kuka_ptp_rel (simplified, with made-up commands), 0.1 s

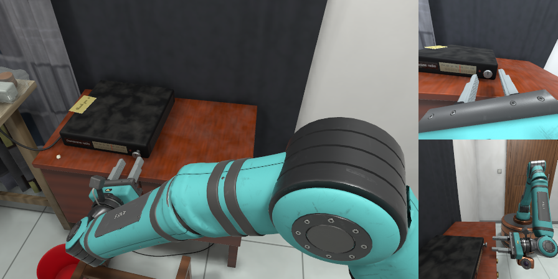R joints 13 39 97 -98 83 -62, 854 -403 695, -4 -100 0, -94 4 34, 46. Camera 566 134 1337, 11 -71 -69, -99 -15 0

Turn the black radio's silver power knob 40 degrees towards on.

PTP_REL {A1 0.54, A2 0.25, A3 -0.18, A4 -0.41, A5 -0.35, A6 0.12}
